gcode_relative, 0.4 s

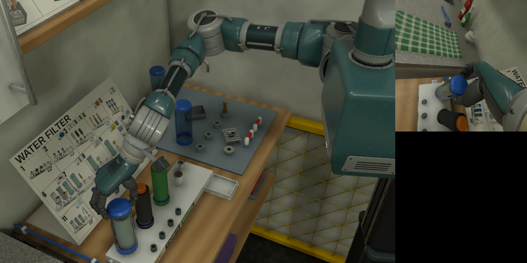R 560 83 189, -1 1 -100, 81 59 0, 51, tips 15 14 124, 25 80 125, 6 80 126, -10 42 57, -21 41 51. Base. Camera 282 708 962, 10 -76 -64, -99 -12 -2

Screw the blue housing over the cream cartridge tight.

G91 G1 X0.1 Y0.0 Z-0.3 A-0.4 B-0.2 C-42.8 S35.8
